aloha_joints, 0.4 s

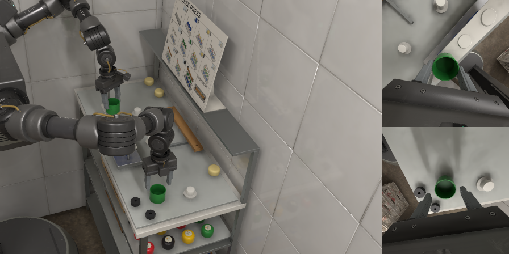R joints 117 54 -131 103 -69 11 -130, 488 -443 83, 0 0 -100, 100 -7 0, 70. L joints 118 1 -113 103 -56 18 -50, 479 -15 159, 6 -12 -99, -90 -44 0, 57. Torso joints 719. Base. Camera -50 -1458 1219, 43 67 -60, 88 -47 9
[2.066, 0.026, -1.971, 1.798, -0.970, 0.310, -0.881, 0.52, 2.041, 0.949, -2.285, 1.800, -1.197, 0.189, -2.277, 0.63, 0.719, 0.000, 0.000, 0.000]

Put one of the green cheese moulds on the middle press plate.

[2.061, 0.026, -1.972, 1.799, -0.968, 0.305, -0.881, 0.49, 2.036, 0.949, -2.285, 1.799, -1.194, 0.186, -2.277, 0.63, 0.719, 0.000, 0.000, 0.000]
